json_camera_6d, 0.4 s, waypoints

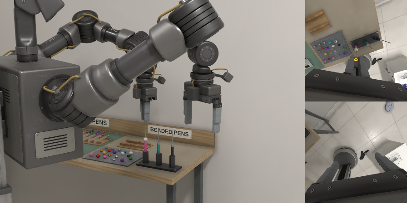R 142 66 1390, 1 98 21, 59 17 -79, 110. L -28 59 1829, 1 98 21, 46 18 -87, 13. Camera 640, -1 -98 -21
{"right": {"position": [0.142, 0.066, 1.390], "rotation": [0.808, -0.131, 0.575, 0.590, 0.168, -0.790], "gripper": 0.110}, "left": {"position": [-0.028, 0.059, 1.829], "rotation": [0.886, -0.104, 0.451, 0.463, 0.179, -0.868], "gripper": 0.013}}

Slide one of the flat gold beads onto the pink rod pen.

{"right": {"position": [0.142, 0.066, 1.390], "rotation": [0.808, -0.131, 0.575, 0.589, 0.168, -0.790], "gripper": 0.110}, "left": {"position": [-0.027, 0.081, 1.834], "rotation": [0.886, -0.104, 0.451, 0.463, 0.179, -0.868], "gripper": 0.010}}
